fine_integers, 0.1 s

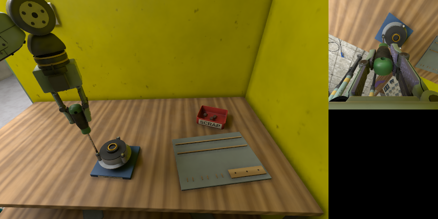R 607 196 251, 0 0 -100, 70 -71 0, 31. Base. Camera 359 -165 511, 75 30 -58, 33 -94 -6
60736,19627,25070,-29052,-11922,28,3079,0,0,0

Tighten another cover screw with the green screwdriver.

60756,19529,25170,-25146,-18819,32,2159,0,-6,0
